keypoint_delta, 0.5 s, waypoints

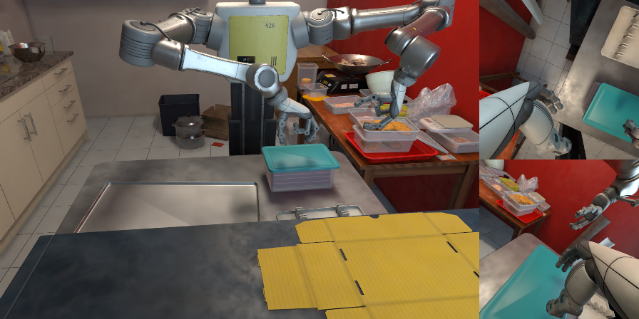R 171 457 960, 2 100 0, 99 -2 10, 66, tips 12 10 134, 26 92 136, 7 92 135, -11 44 71. L 393 398 1011, -76 50 41, -50 -86 13, 59, tips 12 -13 134, 26 -88 136, 7 -88 135, -11 -44 71. Base. Camera 614, 0 48 87, 100 1 0

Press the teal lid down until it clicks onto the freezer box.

R422455468504499502495499502t500501500i500499500m500499500r500500500 L499501499498494501502503501t500500500i500501500m500500500r500500500 B500500500
